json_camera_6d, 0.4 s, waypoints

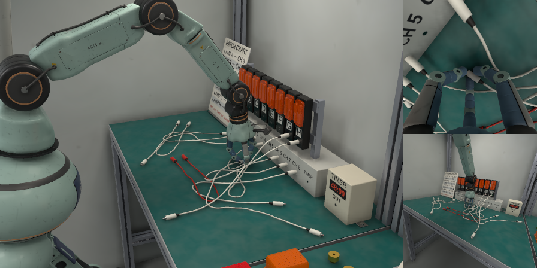R 142 84 1471, 16 86 49, -76 42 -49, 15, tips 0 -15 147, 14 8 147, -14 8 147. Base. Camera 681, -2 -92 -40
{"arm": {"position": [0.142, 0.084, 1.471], "rotation": [0.628, 0.298, -0.719, -0.762, 0.424, -0.490], "gripper": 0.015, "thumb": [0.000, -0.015, 0.147], "index": [0.014, 0.008, 0.147], "middle": [-0.014, 0.008, 0.147]}, "base": [0.000, 0.000, 0.000]}

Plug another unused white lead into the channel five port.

{"arm": {"position": [0.142, 0.086, 1.472], "rotation": [0.628, 0.299, -0.718, -0.762, 0.423, -0.490], "gripper": 0.000, "thumb": [0.000, 0.000, 0.139], "index": [-0.004, -0.002, 0.136], "middle": [0.004, -0.003, 0.136]}, "base": [0.000, 0.000, 0.000]}
